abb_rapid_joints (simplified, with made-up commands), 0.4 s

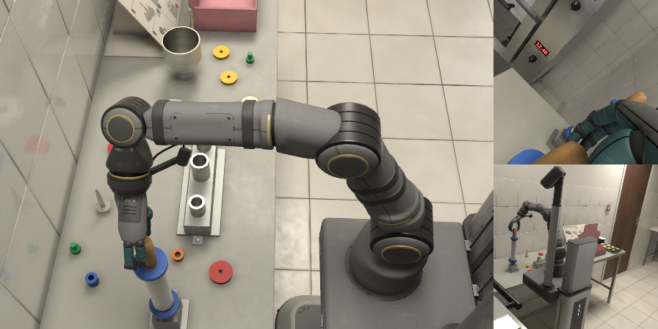R joints 6 20 2 76 36 86 -95, 487 75 352, 0 0 -100, 4 100 0, 40, tips 13 13 105, 18 66 105, 3 65 105. Torso joints 576. Base. Camera 301 469 1214, 3 -54 -84, -100 -4 0
MoveAbsJ [5.9,20.4,2.3,75.8,36.1,85.5,-94.8], v10, fine, tool0;
g_MoveTo 39.9;
Set_thumb [13.0,13.2,104.8];
Set_index [18.0,65.8,105.3];
Set_middle [3.5,65.5,105.2];
Set_torso [575.7];
Set_base [0.0,0.0,0.0];

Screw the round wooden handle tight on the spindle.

MoveAbsJ [5.0,36.4,7.4,52.2,28.8,109.1,-114.7], v300, fine, tool0;
g_MoveTo 40.2;
Set_thumb [12.8,12.4,104.8];
Set_index [18.0,66.4,105.0];
Set_base [0.0,-0.1,0.0];
